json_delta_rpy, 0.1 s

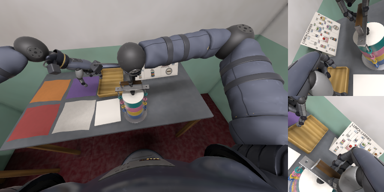R 454 2 317, 1 -1 -100, 100 2 1, 13, tips 17 31 124, 25 60 125, 1 58 125, -10 43 56, -22 41 51. L 510 195 300, 0 -1 -100, -54 84 0, 44, tips 15 -6 125, 15 -87 125, 6 -44 74, -10 -40 66, -21 -39 60. Base. Head -9 54. Camera 122 -11 657, 58 -9 -81, -15 -99 0

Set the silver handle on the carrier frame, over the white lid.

{"right": {"position": {"x": -0.5, "y": -0.8, "z": -1.2}, "rotation": {"roll": -0.5, "pitch": 0.6, "yaw": 0.2}, "grip": 0.00}}
